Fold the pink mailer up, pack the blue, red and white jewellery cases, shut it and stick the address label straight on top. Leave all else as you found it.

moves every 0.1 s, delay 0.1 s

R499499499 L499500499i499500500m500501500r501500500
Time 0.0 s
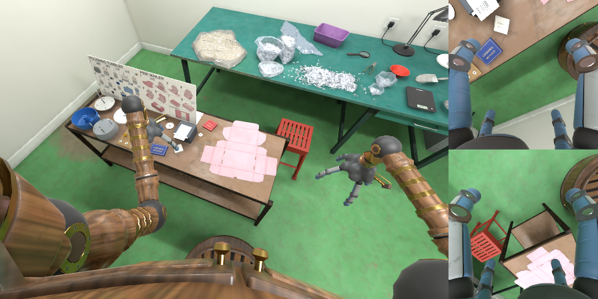C559 R637713335500600500401500514195t500390679i609500679m500609679r391500679e648635231 L412710381500600500599500486196t500610679i610500679m500390679r390500679e436672285

Rt500506500i494500500m500494500r506500500 L503499499500505501500t500494500i494500500m500506500r506500500
Rt500512500i489500500m500489500r511500500 L509498498501512502500t500488500i488500500m500512500r512500500
Rt500511500i489500500m500489500r511500500 L516497498502520503500t500489500i489500500m500511500r511500500
Rt500508500i489500500m500489500r511500500 L522495498503528504500t500491500i489500500m500511500r511500500
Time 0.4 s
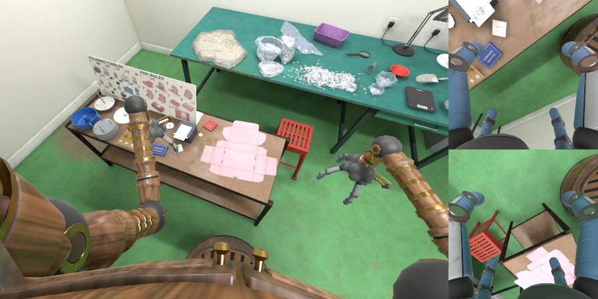C559 R637713335500600500401500515176t500402679i598500679m500598679r402500679e648635231 L417709380496600502593504463175t500598679i597500679m500403679r403500679e437673282

Rt500505500i489500500m500489500r511500500 L526495497504532505500t500494500i489500500m500511500r511500500
Rt500505500i489500500m500489500r511500500 L527495497504533505500t500495500i489500500m500511500r511500500
Rt500506500i489500500m500489500r511500500 L527495497503533505500t500494500i489500500m500511500r511500500
Rt500507500i489500500m500489500r511500500 L526495497503533506500t500493500i489500500m500511500r511500500
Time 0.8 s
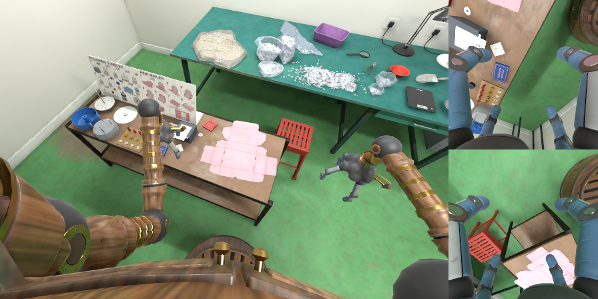C559 R637713335500600500401500515158t500409679i586500679m500586679r414500679e648635232 L428707380492599510567513427157t500591679i585500679m500415679r415500679e439674276

Rt500508500i489500500m500489500r511500500 L526496497503533506500t500492500i489500500m500511500r511500500
Rt500508500i489500500m500489500r511500500 L527495497503533505500t500492500i489500500m500511500r511500500
Rt500509500i489500500m500489500r511500500 L526495497503533505500t500491500i488500500m500512500r512500500
Rt500509500i489500500m500489500r511500500 L525495497503533505500t500491500i488500500m500512500r512500500
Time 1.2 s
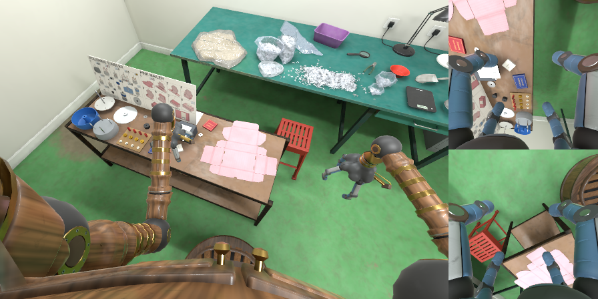C559 R637713335500600500401500515134t500419679i572500679m500572679r428500679e648635232 L440705379490598519521521404133t500581679i572500679m500428679r428500679e441676269

Rt500509500i488500500m500488500r512500500 L526495498504534505500t500491500i488500500m500512500r512500500
Rt500509500i488500500m500488500r512500500 L526495497504534505500t500491500i488500500m500512500r512500500
Rt500510500i488500500m500488500r512500500 L526495497503533505500t500489500i488500500m500512500r512500500
Rt500511500i487500500m500487500r513500500 L525495497503533505500t500488500i487500500m500512500r512500500
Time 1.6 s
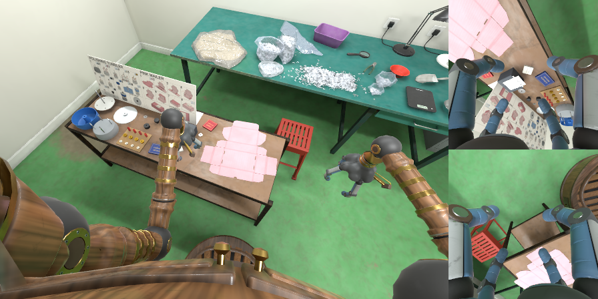C559 R637713335500600500401500515108t500431679i558500679m500558679r442500679e648635232 L452702379495596528469525408106t500568679i557500679m500443679r443500679e442676264

Rt500512500i487500500m500487500r513500500 L526495497503533505500t500488500i487500500m500513500r513500500
Rt500512500i487500500m500487500r513500500 L526495497503533505500t500487500i487500500m500513500r513500500
Rt500513500i487500500m500487500r513500500 L521495498503529504500t500487500i487500500m500513500r513500500
Rt500513499i487500499m500487499r513500499 L516497498503522503500t500487500i493500500m500511500r511500500
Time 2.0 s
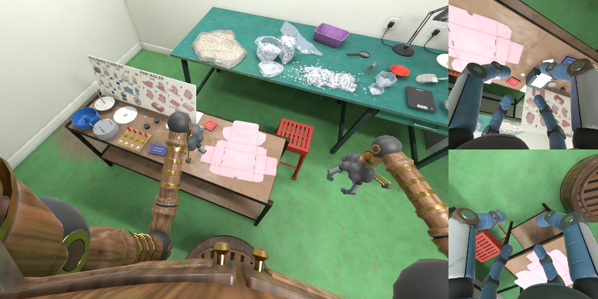C559 R637713335500600500401500515077t500447679i543500679m500543679r457500679e648635232 L463700378502594533428524435074t500552679i542500679m500458679r458500679e443677262

Rt500513499i486500499m500486499r514500499 L510498498502513501500t500487500i494500500m500506500r506500500
Rt500513500i487500500m500487500r513500500 L503499499500505500500t500487499i496500499m500504499r504500499
Rt500512500i493500500m500493500r507500500 Lt500491497i484500495m500514495r514500495
Rt500512500i495500500m500495500r505500500 Lt500498500i498500500m500501500r501500500
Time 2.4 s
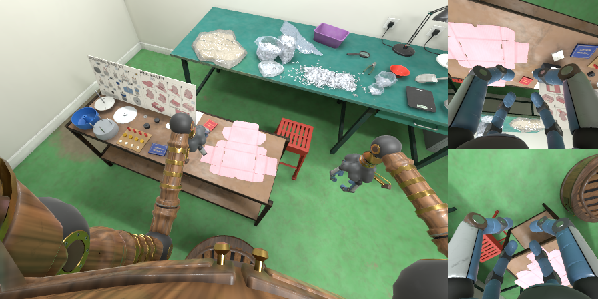C559 R637713335500600500401500515045t500463679i528500679m500528679r472500679e648635232 L466700378505594534420524444049t500536678i533500678m500467678r467500678e443677261

Rt500512500i497500500m500497500r503500500 Lt500496499i495500498m500505498r505500498
Rt500507497i486500494m500486494r514500494 Lt500487495i486500493m500515493r515500493
Rt500501500i498500500m500498500r502500500 Lt500499500i501500500m500499500r499500500
R498498498t500503499i496500498m500496498r504500498 L498499498t500504502i508500503m500492503r492500503
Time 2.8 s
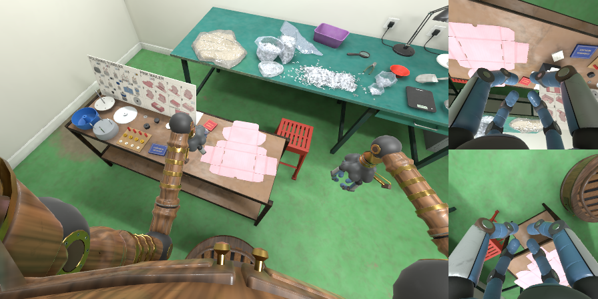C559 R637713335500600500401500515028t500473678i520500677m500520677r480500677e648635232 L466700378505594534421524444035t500530676i525500675m500475675r475500675e443677261

Rt500513495i486500492m500486492r514500492
R499498499t500500501i504500502m500504502r496500502
Rt500501500i500500501m500500501r500500501
Rt500494503i511500505m500511505r489500505
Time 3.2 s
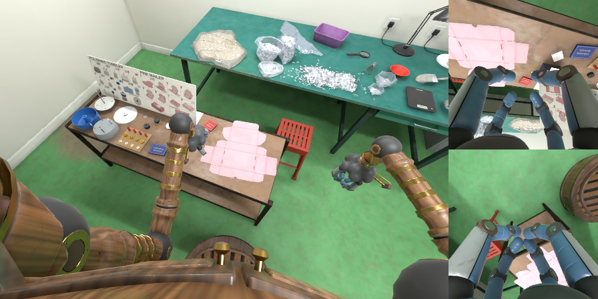C559 R636713335500600500401500515022t500477677i519500677m500519677r481500677e648635232 L466700378505594534421524444049t500535678i534500678m500466678r466500678e443677261

hold
Rt500498502
R498499498
R498500498
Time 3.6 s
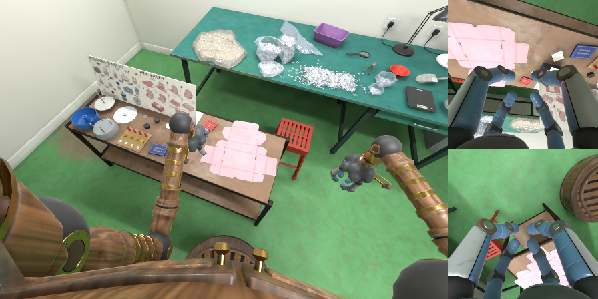C559 R636713335500600500401500515030t500475679i524500678m500524679r476500678e648635231 L466700378505594534421524444049t500535679i534500678m500466678r466500678e443677261

R499501498501501501500
R499501497501502502500
R498501496501502502500
R498502496501501502500
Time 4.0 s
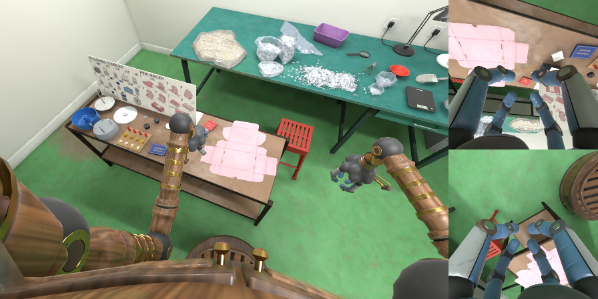C559 R636714334497600501401497517030t500475679i524500679m500525679r476500678e647636229 L466700378505594534421524444049t500535679i534500678m500466678r466500678e443677261

R498503495501501502500
R498503495501502503500
R497503495502503503500
R497503494502503503500
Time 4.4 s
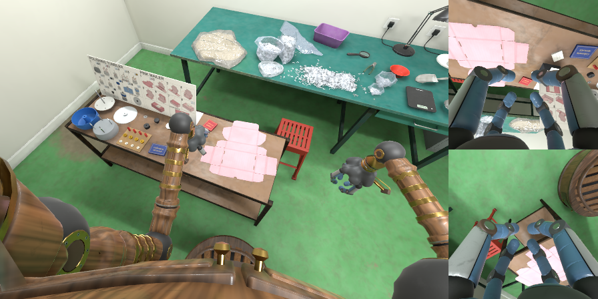C559 R635715332493600503402493520030t500475679i525500679m500525679r475500679e645638226 L466700378505594534421524444049t500535679i534500678m500466678r466500678e443677261

R497504494502503504500e491509491
R497504494502503504500
R497504494503503504500
R497504494503504505500
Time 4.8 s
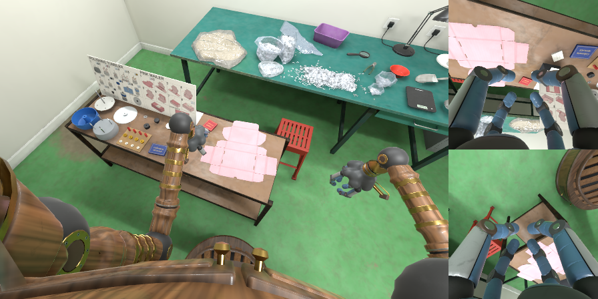C559 R634717330488599507404486524030t500475679i525500679m500525679r475500679e641641221 L466700378505594534421524444049t500535679i534500678m500466678r466500678e443677261

R497504494503504505500
R497504495504504505500e487511488
R497504495504505505500e485512488
R496503495504506505500e486511488
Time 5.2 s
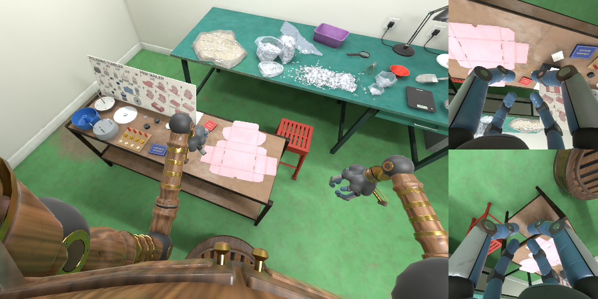C559 R633720328480597513407477529030t500475679i525500679m500525679r475500679e636646215 L466700378505594534421524444049t500535679i534500678m500466678r466500678e443677261

R497503496505506505500e486510488
R497503497505505506500e484510488
R497502497505506506500
R497502497506506506500
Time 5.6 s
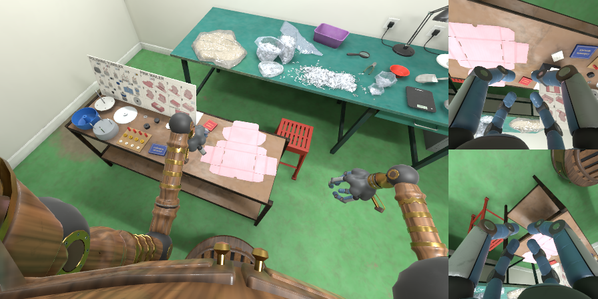C559 R632721328474594522412467535030t500475679i525500679m500525679r475500678e629650210 L466700378505594534421524444049t500535679i534500678m500466678r466500678e443677261

R497501498506506506500e481512489
R498501499506507505500
R498501500507507505500
R497500500507507506500e477513492
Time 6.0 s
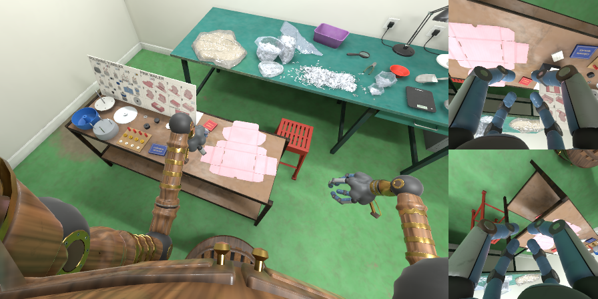C559 R631722328469589534419456540030t500475679i525500679m500525679r475500679e620655205 L466700378505594534421524444049t500535679i534500678m500466678r466500678e443677261

R497500500507507506500
R496501501507507506500e475513495
R495501502507507506500e474513497
R494501503507507505500e474513498
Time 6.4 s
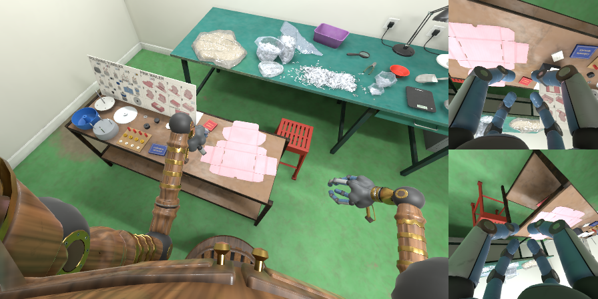C559 R629722329465580549430443543030t500475679i525500679m500525679r475500679e609661202 L466700378505594534421524444049t500535679i534500678m500466678r466500678e443677262

R494500505507507505500e474512500
R493499507508506506500e474512503
R493499508508506506500e474512505
R493499509508506505500e473512507
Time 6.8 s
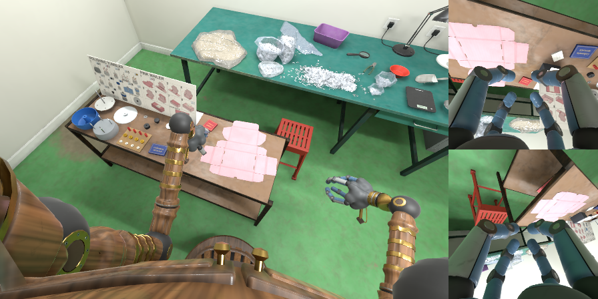C559 R627722333464570561439432542030t500475679i525500679m500525679r475500679e598666202 L466700378505594534421524444049t500535679i534500678m500466678r466500678e443677262

R492498511508506505500e473512509
R492496513508506505500e474511511
R492495515508506506500e475511514
R490494517507505506500e476510516
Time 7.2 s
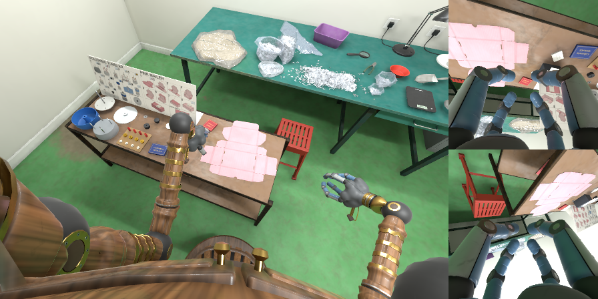C559 R624721339464561571448424539030t500475679i525500679m500525679r475500679e586671207 L466700378505594534421524444049t500535679i534500678m500466678r466500678e443677262

R487494519507505507500e477509518
R484494521507504508500e477508519
R479494522506503509500e479507521
R472493525505502511500e481507522
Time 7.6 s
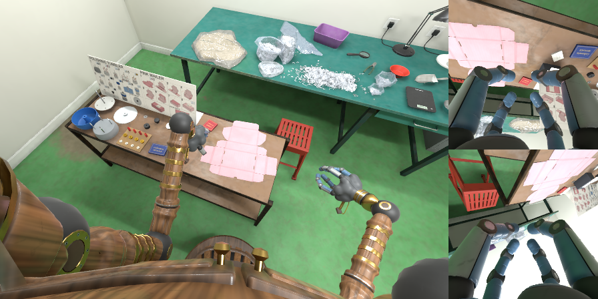C559 R618718349462549579460415534030t500475679i525500679m500525679r475500679e576674214 L466700378505594534421524444049t500535679i534500678m500466678r466500678e443677261

R466493527504500512500e483506524
R461492529503498513500e484505526
R457490530503497515500e486504527
R454489530502496515500e488503527
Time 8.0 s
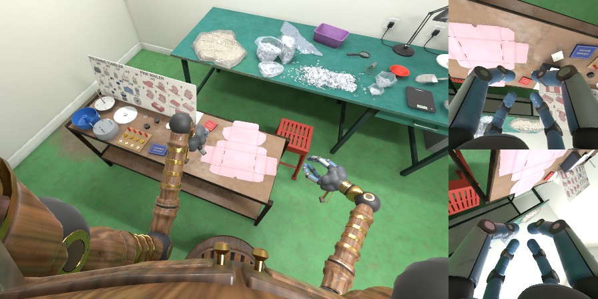C559 R598714364451534580481406528030t500475679i525500679m500525679r475500679e569676224 L466700378505594534421524444049t500535679i534500678m500466678r466500678e443677261

R454486529501494515500e490502528
R457482529501494514500e493501529
R460480529501493513500e495500529
R463478527501493513500e498500529
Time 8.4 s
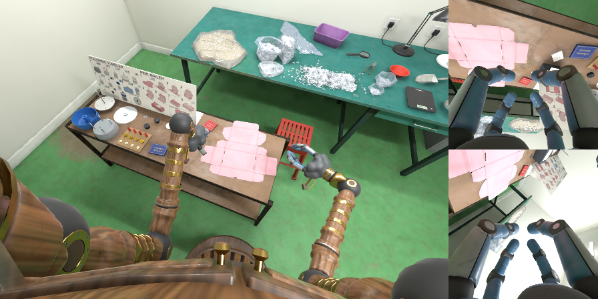C559 R580706377438521575498403526030t500475679i525500679m500525679r475500679e566677236 L466700378505594534421524444049t500535679i534500678m500466678r466500678e443677261

R466477526501493512500
R470475524500493511500
R472475522500492510500e504496528
R475476520500492508500e507496526
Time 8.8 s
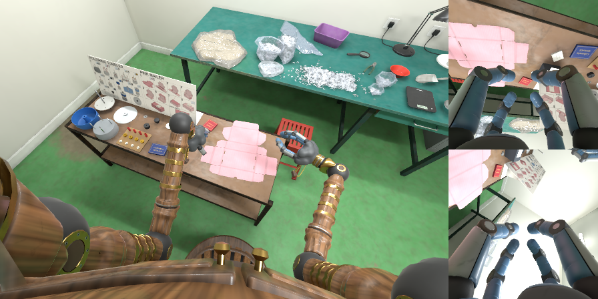C559 R568697385429512569510404526030t500475679i525500679m500525679r475500679e566676246 L466700378505594534421524444049t500535679i534500678m500466678r466500678e443677261

R478475520499492508500e511495528
R481475519498491508500e512494528
R485478514498492506500e513494525
R487481512498492505500e514494522
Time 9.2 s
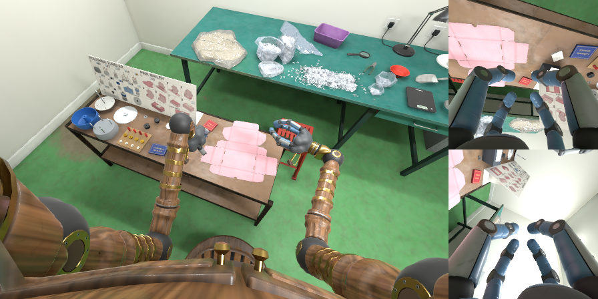C559 R559687393420505560517406530030t500475679i525500679m500525679r475500679e571674257 L466700378505594534421524444049t500535679i534500678m500466678r466500678e443677261

R490482509498492504500e516494520
R493484508497493503500e518493519
R496486507496493503500e519492518
R497488506496493502500e520491518
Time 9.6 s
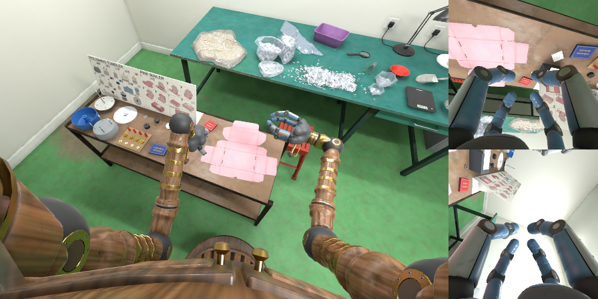C559 R556680397414503550519409537030t500475679i525500679m500525679r475500679e578671265 L466700378505594534421524444049t500535679i534500678m500466678r466500678e443677261

R499489505497494500500e521491516
R500491505497494499500e522490514
R501492504496495498500e523490514
R502494504496495498500e523489513
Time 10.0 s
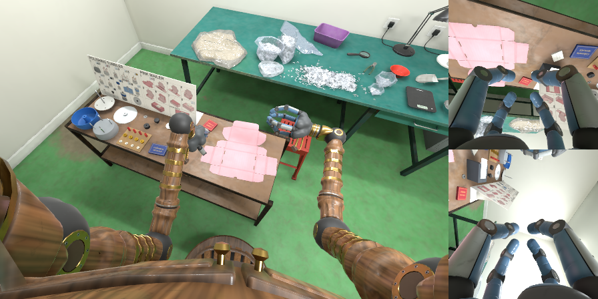C559 R556676399410506542514411543030t500475679i525500679m500525679r475500679e587668270 L466700377505594534421524444049t500535679i534500678m500466678r466500678e443677261

R503495503497496497500e523489512
R503497502497496496500e523489510
R505500502497497496500e523488509
R506502501497497496500e523488508
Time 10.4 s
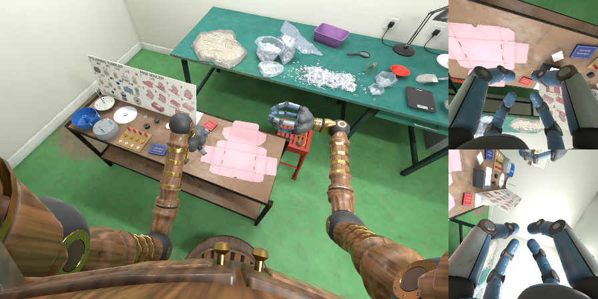C559 R558676401408513536507413549030t500475679i525500679m500525679r475500679e597663274 L466700377505594534421524444049t500535679i534500678m500466678r466500678e443677260

R507503499496497495500e523488507
R508505498496498495500e522489505
R510507496496498495500e522488504
R511509495496498495500e521488503
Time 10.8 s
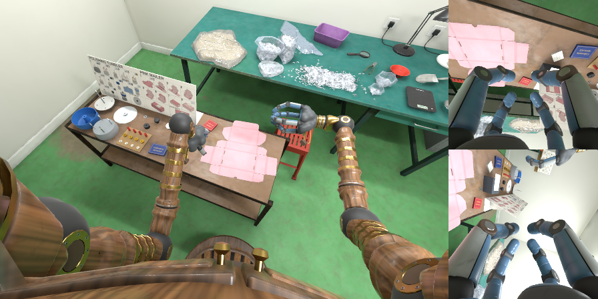C559 R561679400408521532500416554030t500475679i525500679m500525679r475500679e606659275 L466700377505594534421524444049t500535679i534500678m500466678r466500678e443677261

R512510494495499496500e520488502
R512511493495499496500e520488501
R513512492495499495500e519489501
R514513491495499495500e518489500
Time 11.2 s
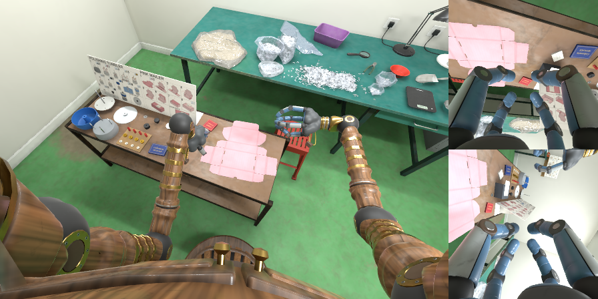C559 R567685397409529529494420560030t500475679i525500679m500525679r475500679e614655274 L466700377505594534421524444049t500535679i534500678m500466678r466500678e443677260

R514512490495499496500e518489500
R514512490495500496500e517489499
R514513490495500496500e515490499
R515513489495500496500e514490499
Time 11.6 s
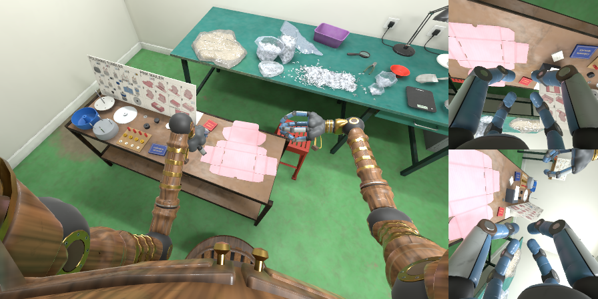C559 R575692393411537526489426566030t500475679i525500679m500525679r475500679e621651272 L466700377505594534421524444049t500535679i534500678m500466678r466500678e443677261

R514513489495500496500e513491499
R514512489495500496500e513491499
R513511489496500497500e512491499
R512510489496500497500e510492499
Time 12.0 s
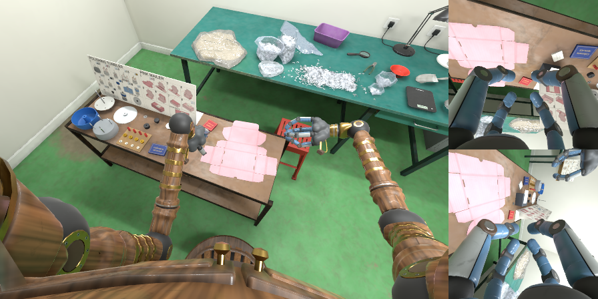C559 R580697389413542524486431571030t500475679i525500679m500525679r475500679e627648270 L466700377505594534421524444049t500535679i534500678m500466678r466500678e443677261

R512509490496500497500e509493499
R510509490496500497500e509493499
R509508490497500498500e508494499
R509506491498500498500e506494500
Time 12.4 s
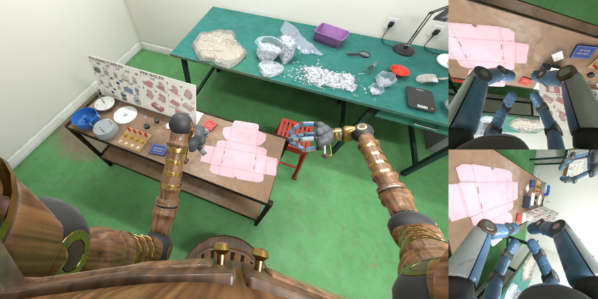C559 R586702385414546522484435574030t500475679i525500679m500525679r475500679e630645268 L466700377505594534421524444049t500535679i534500678m500466678r466500678e443677261

R508506492498500498500e505495500
R506505493498500498500e504495501
R504504494498500499500e504497501
R504502496498500499500e503497502
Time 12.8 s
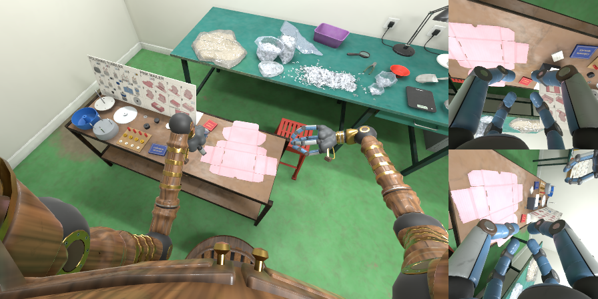C559 R589705382415549521483438577030t500475679i525500679m500525679r475500679e632644267 L466700377505594534421524444049t500535679i534500678m500466678r466500678e443677261

R503502497e502497502
hold
R499499498
hold
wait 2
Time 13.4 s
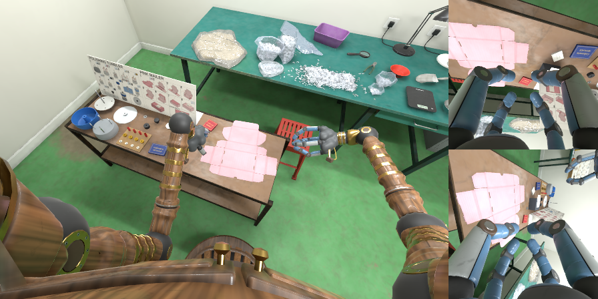C559 R590705381416550521483439577030t500475679i525500679m500525679r475500679e633643266 L466700377505594534421524444049t500535679i534500678m500466678r466500678e443677261

hold
L500498500
L501497501501500499500
L503496502
L503496503501500499500
L504494504501500499500
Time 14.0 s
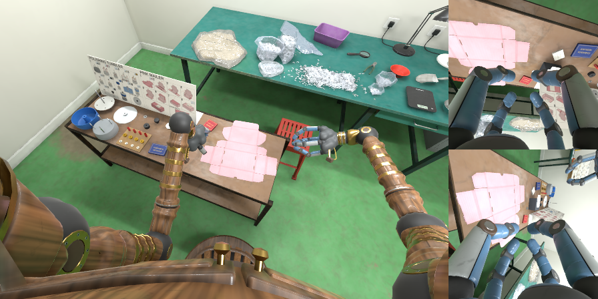C559 R590705381416550521483439577030t500475679i525500679m500525679r475500679e633643267 L467698378506594535421525444049t500535679i534500678m500466678r466500678e443677262

L505493504502500499500
L506492505502500498500
L506491507502500498500
L506490507502501498500
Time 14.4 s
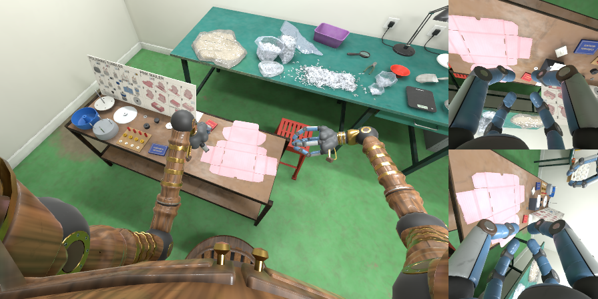C559 R590705381416550521483439577030t500475679i525500679m500525679r475500679e633643267 L470696381508593537421528445049t500535679i534500678m500466678r466500678e443676264

L507490507502501498500e496498511
L507489507502500498500e494498512
L507487509503500498500e494498514
L507487510503500498500e494498514
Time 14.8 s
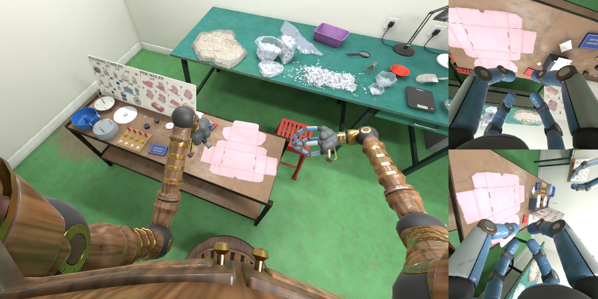C559 R590705381416550521483439577030t500475679i525500679m500525679r475500679e633643267 L473691384510591539422532446049t500535679i534500678m500466678r466500678e442676268

L507488508502500498500e494497513
L506489507502501498500e493497513
L504489507502501499500e492498512
L503490506502500499500e491498512
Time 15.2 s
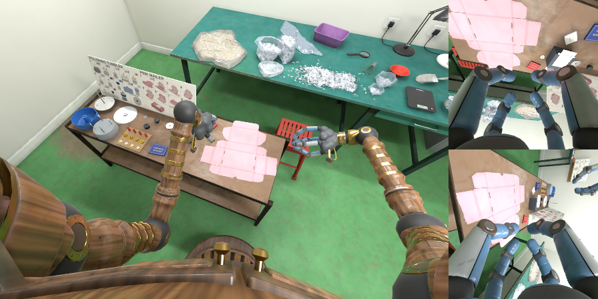C559 R590705381416550521483439577030t500475679i525500679m500525679r475500679e633643266 L477687388512590542422535448049t500535679i534500678m500466678r466500678e439675273

L503491505502500499500e489497511
L502493504502501499500e488497510
L500494504e486497511
L499495503e485497510
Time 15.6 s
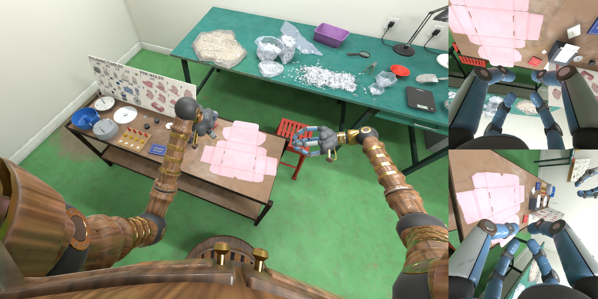C559 R590705381416550521483439577030t500475679i525500679m500525679r475500679e633643266 L478683391513589545422537449049t500535679i534500678m500466678r466500678e434674277

L499497501501500500500e485496509
L498499500e484497508
L496501498500501501500e483496507
R499499499 L495502497e482496507
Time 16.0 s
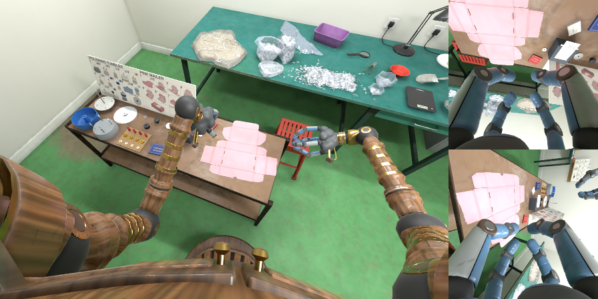C559 R590705381416550521483439577030t500475679i525500679m500525679r475500679e633643266 L478682392513588546422537450049t500535679i534500678m500466678r466500678e428673279

L494504496499500501500e482496505
L493506495e481496505
L493508493498500501500e481495504
L492509492497500501500e481495503
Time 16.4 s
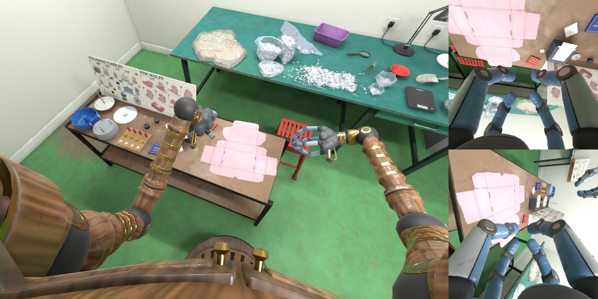C559 R590705381416550521483439577030t500475679i525500679m500525679r475500679e633643266 L476685390511589544421535449049t500535679i534500678m500466678r466500678e421672280

L492509492497500501500e482495502
L491511491497500501500e482496501
L491511490497500502500e483496500
L491511489e484496500
